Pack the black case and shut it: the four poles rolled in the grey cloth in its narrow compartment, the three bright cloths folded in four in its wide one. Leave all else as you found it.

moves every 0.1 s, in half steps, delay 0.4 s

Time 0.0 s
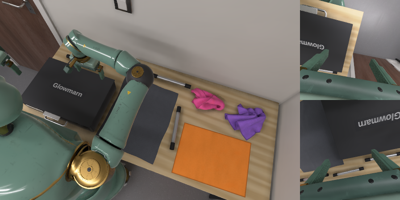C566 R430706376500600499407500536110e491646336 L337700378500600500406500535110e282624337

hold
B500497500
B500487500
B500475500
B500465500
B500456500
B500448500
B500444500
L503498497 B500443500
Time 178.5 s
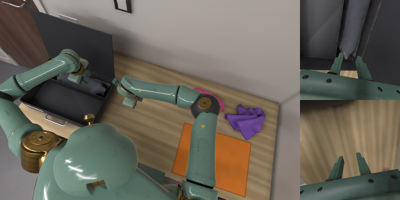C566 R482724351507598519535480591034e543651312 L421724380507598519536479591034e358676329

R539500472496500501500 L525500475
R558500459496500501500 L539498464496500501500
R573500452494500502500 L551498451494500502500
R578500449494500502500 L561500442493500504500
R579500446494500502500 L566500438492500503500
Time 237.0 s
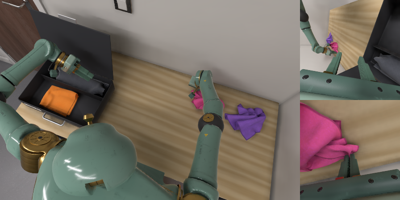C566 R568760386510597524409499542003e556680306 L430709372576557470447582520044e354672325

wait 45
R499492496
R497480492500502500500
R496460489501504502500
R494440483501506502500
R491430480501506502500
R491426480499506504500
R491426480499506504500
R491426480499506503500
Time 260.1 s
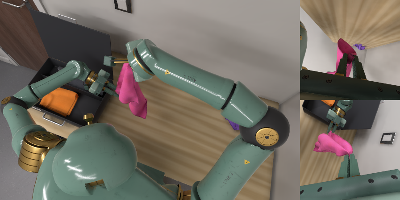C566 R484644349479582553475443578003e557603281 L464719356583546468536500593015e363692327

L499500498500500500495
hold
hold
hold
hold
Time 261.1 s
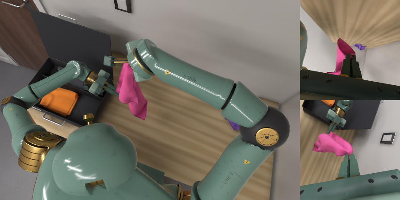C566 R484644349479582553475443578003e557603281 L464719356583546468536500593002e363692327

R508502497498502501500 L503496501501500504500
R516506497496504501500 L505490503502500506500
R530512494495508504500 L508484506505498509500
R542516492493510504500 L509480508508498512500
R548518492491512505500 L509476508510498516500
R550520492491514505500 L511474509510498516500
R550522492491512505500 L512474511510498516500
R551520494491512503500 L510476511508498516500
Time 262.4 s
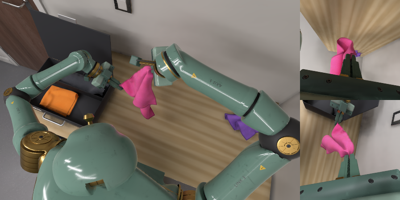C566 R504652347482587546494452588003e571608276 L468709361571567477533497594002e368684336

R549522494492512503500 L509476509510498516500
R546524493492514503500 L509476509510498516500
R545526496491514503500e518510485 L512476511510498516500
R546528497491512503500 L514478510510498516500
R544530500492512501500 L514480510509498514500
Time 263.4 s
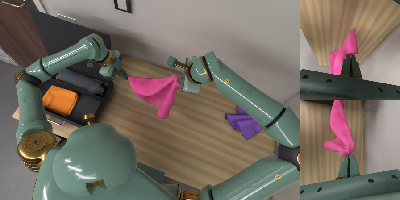C566 R529666345486592536517466593003e584616269 L474697367549587492531491595002e382674348

R540534499490512501500 L515480512509500514500
R542534501492512501500 L516480511511498515500
R540534501492512501500 L516480509511498515500
R538534500492510501500 L514480510509498514500
R536530501494510500500 L514482510508498512500
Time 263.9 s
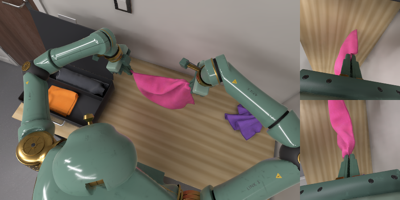C566 R541675345488595529528475593003e587621269 L479692370537593500532487594002e392666353

R528522501496508499500 L511486507507500508500
R516514499496506499500 L505490503504500507500
R506506498
R500500500500500500500 L500498500
hold
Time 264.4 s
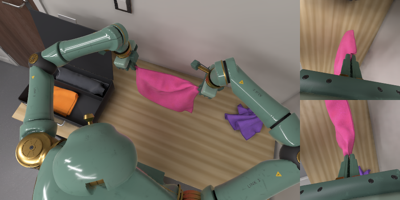C566 R551685346490597523537482591003e590626269 L483687373524597509533484593002e402657356

hold
hold
hold
hold
R497498499
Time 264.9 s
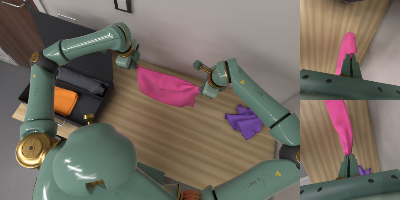C566 R553686346491597522539483591003e591627269 L483686374522597510533483593002e404655356

hold
hold
hold
hold
hold
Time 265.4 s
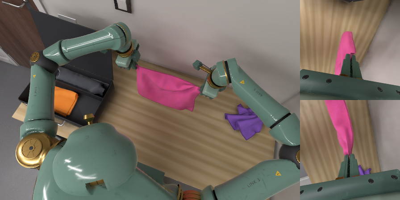C566 R553686346491597522539483591003e591627269 L483686374522597510533483593002e404655356

hold
hold
hold
hold
hold
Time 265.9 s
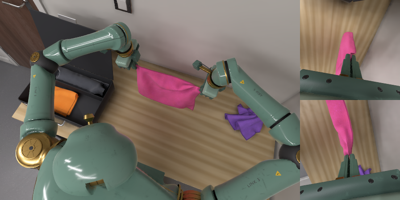C566 R553686346491597522539483591003e591627269 L483686374522597510533483593002e404655356

hold
hold
hold
hold
hold
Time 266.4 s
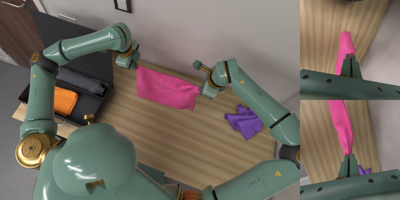C566 R553686346491597522539483591003e591627269 L483686374522597510533483593002e404655356

hold
hold
hold
hold
hold
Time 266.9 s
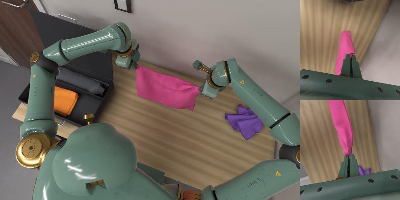C566 R553686346491597522539483591003e591627269 L483686374522597510533483593002e404655356

hold
hold
hold
hold
hold
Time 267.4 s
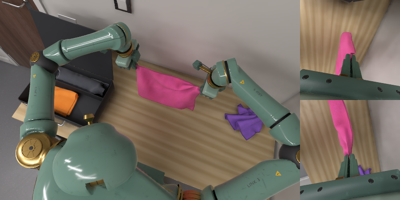C566 R553686346491597522539483591003e591627269 L483686374522597510533483593002e404655356

hold
hold
hold
hold
hold
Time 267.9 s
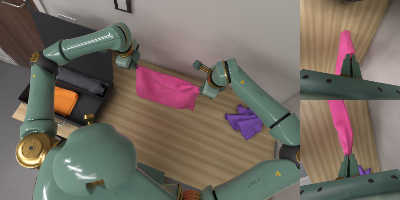C566 R553686346491597522539483591003e591627269 L483686374522597510533483593002e404655356

hold
hold
hold
hold
hold
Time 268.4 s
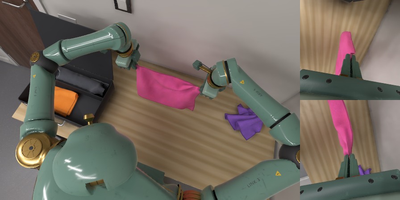C566 R553686346491597522539483591003e591627269 L483686374522597510533483593002e404655356

R501500497 L497498499
R503500497 L496498501
R503498497 L494498502
R503498497 L494500500
R503500497 L496500499
R505500496 L496500501
R506498498 L494498502
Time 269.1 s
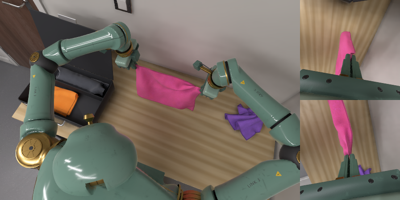C566 R553686346491597522539483591003e591627269 L483686374522597510533483593002e404655356

R504498499 L494498502
R503498497
R503500497 L496500499
R505500496 L496500499
L496498501
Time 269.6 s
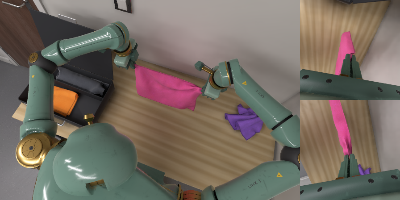C566 R554686346491597522538483591003e591627268 L481686374522597510533483593002e402655356

R499498498 L499498498
hold
hold
hold
hold
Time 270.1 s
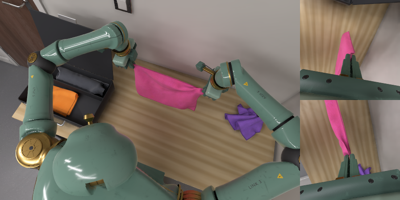C566 R555686345491597522539483591003e592627267 L480686375522597510533483593002e402656356

hold
hold
hold
hold
hold
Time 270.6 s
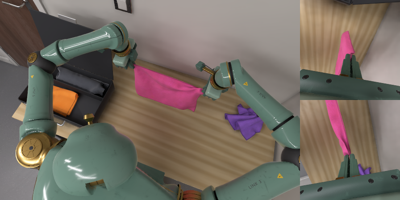C566 R555686345491597522538483591003e592627267 L481686374522597510533483593002e402655356

hold
hold
hold
hold
hold
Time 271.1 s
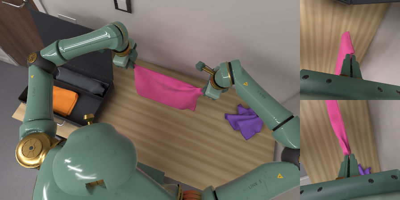C566 R555686345491597522539483591003e592627267 L481686374522597510533483593002e402655356

hold
hold
hold
hold
R499506498 L500504500
R499514498 L499512498
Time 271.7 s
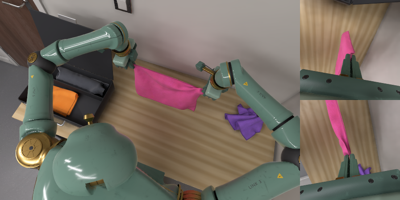C566 R555686345491597522538483591003e592627267 L481686374522597510533483593002e402655356

R499524496 L498524494501500497500
R496534493 L495532491
R494538487 L493536485
R492536482 L492536482
R490534476 L490534476
R489532472 L489532472
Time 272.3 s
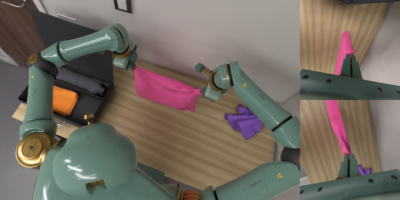C566 R555689345491597522539483591003e592628267 L481689374522597510533483593002e401658355

R488532470 L488532470
R488532470 L488532470
R490532470 L489532472
R488530470 L488532470
R487530468499500503500 L487530468
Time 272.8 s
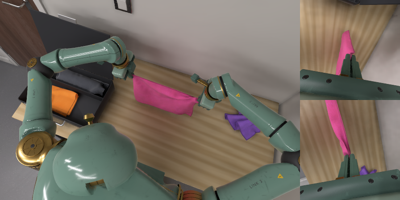C566 R552700339491597522538483591003e596633265 L478700368523597510533482593002e396665354

R487528468 L487528468
R487526466 L487528466498500501500
R486526465 L487526466
R486528465498498501500 L487526466
R487526466e503504495 L486526465498500501500
